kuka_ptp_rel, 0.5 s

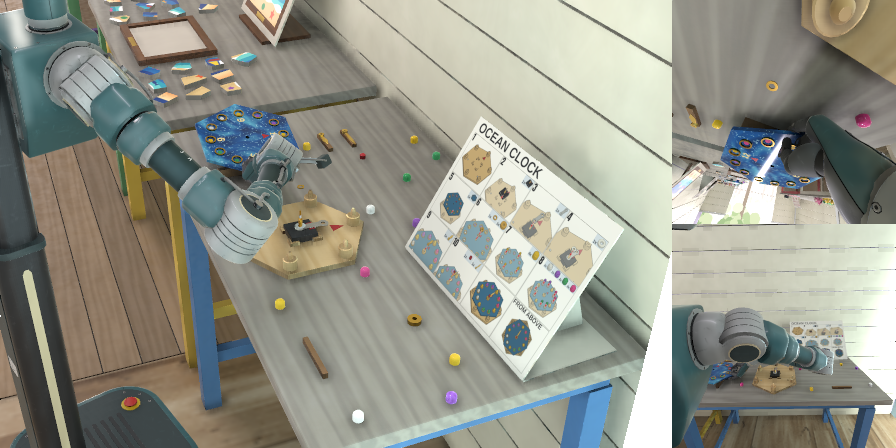R joints 29 56 -54 113 92 -37 148, 472 -32 63, 41 91 4, -17 12 -98, 0, tips 24 67 104, 22 84 127, 5 41 64, -14 86 124, -21 38 54. Torso joints 734. Base. Camera -460 -1565 1049, 50 67 -55, 81 -59 0

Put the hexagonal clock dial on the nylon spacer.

PTP_REL {A1 0.60, A2 2.31, A3 1.28, A4 2.31, A5 1.32, A6 -0.92, A7 1.12}
SET_thumb({thumb_x 0.5, thumb_y 1.1, thumb_z -1.7})
SET_middle({middle_x -0.1, middle_y -6.4, middle_z -4.3})
